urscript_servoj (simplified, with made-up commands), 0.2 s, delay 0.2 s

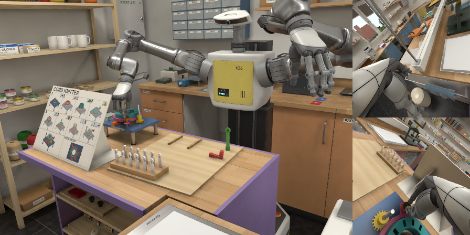R joints 108 92 -112 113 -92 40 -150, 561 -322 978, 0 0 -100, 97 26 0, 0, tips 17 38 134, 18 62 136, 7 47 80, -11 44 71. L joints 90 77 -61 94 69 -102 74, 681 463 1196, 0 0 -100, -72 -69 0, 104, tips 9 10 133, 25 -112 135, 6 -113 135, -11 -113 131. Torso joints 635. Base. Camera 1480 651 1362, -77 -57 -30, -58 81 -5
right: servoj([1.8929, 1.6125, -1.9562, 1.9777, -1.6028, 0.6983, -2.6206])
right: rq_move(255)
right: set_thumb([0.017, 0.038, 0.134])
right: set_index([0.018, 0.062, 0.136])
right: set_middle([0.007, 0.047, 0.080])
right: set_ring([-0.011, 0.044, 0.071])
left: servoj([1.5649, 1.3420, -1.0580, 1.6382, 1.2031, -1.7725, 1.2998])
left: rq_move(0)
left: set_thumb([0.009, 0.010, 0.133])
left: set_index([0.025, -0.112, 0.135])
left: set_middle([0.006, -0.113, 0.135])
left: set_ring([-0.011, -0.113, 0.131])
set_torso([0.635])
set_base([0.000, 0.000, 0.0000])

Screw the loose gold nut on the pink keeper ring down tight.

right: servoj([1.9927, 1.4274, -1.9739, 2.0534, -1.9009, 1.1538, -1.5825])
right: rq_move(254)
right: set_thumb([0.016, 0.039, 0.134])
right: set_index([0.017, 0.063, 0.136])
left: servoj([1.5652, 1.3390, -1.0593, 1.6346, 1.2018, -1.7720, 1.2988])
set_base([0.000, 0.000, -0.0003])
